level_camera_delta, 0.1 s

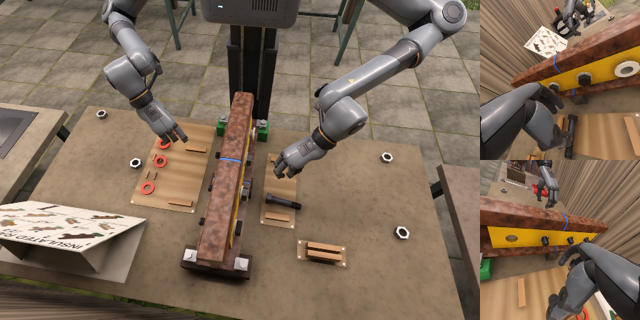R -208 621 469, 9 98 16, 62 8 -78, 38, tips 17 9 114, 27 83 115, 6 44 75, -13 40 67. L 149 635 353, 0 100 0, 92 0 40, 47, tips 17 -15 123, 26 -79 125, 6 -79 124, -13 -40 67. Base. Camera 795, 0 86 51, 100 0 0

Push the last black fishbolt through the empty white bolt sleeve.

R480536533501487502501t500500500m500500500r500500500 L504523499499543499499t500500500i499500500m500500500r500500500 B500500500
